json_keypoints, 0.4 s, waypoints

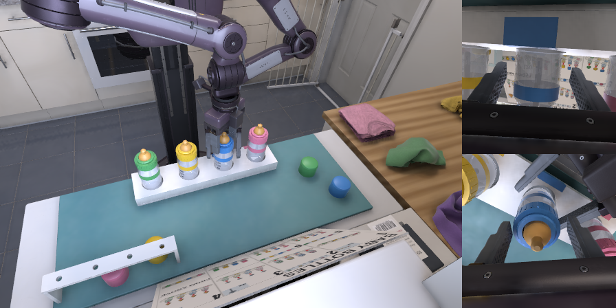R 400 48 140, 0 0 -100, -57 82 0, 66. L 389 51 76, 88 -28 -39, 30 95 0, 76. Base. Camera 905 -138 670, -63 26 -73, 35 94 3
{"right": {"points": [399.8, 48.1, 260.3, 424.7, 12.4, 140.4, 375.9, 83.4, 140.1]}, "left": {"points": [283.3, 83.9, 123.1, 402.9, 96.4, 75.6, 374.2, 5.0, 76.1]}, "base": [0.0, 0.0, 0.000]}

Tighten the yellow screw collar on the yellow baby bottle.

{"right": {"points": [399.4, 48.4, 289.7, 441.7, 38.5, 169.9, 357.9, 58.4, 169.6]}, "left": {"points": [234.6, 94.2, 123.4, 354.2, 106.8, 76.0, 325.5, 15.3, 76.5]}}
